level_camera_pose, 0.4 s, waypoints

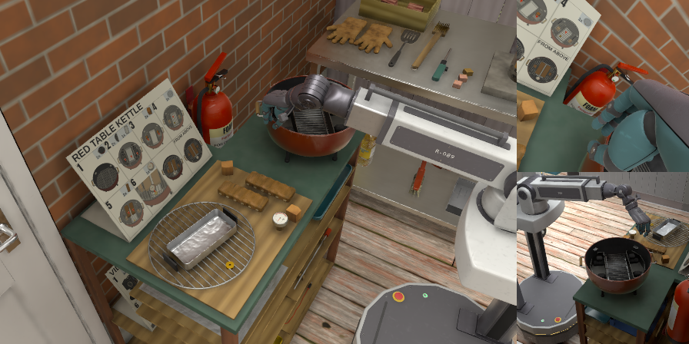R 49 887 1080, -8 99 14, -66 -15 74, 14, tips 15 33 122, 24 62 123, 6 63 123, -8 31 78, -18 33 70. Base. Camera 1981, 1 71 70, 100 -1 0
R512722520492599514434485574014t500500500i500500500m500500500r500500500l500500500 B500500500

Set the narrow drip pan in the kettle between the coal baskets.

R502727503500600509471491595015t500499500r500500499
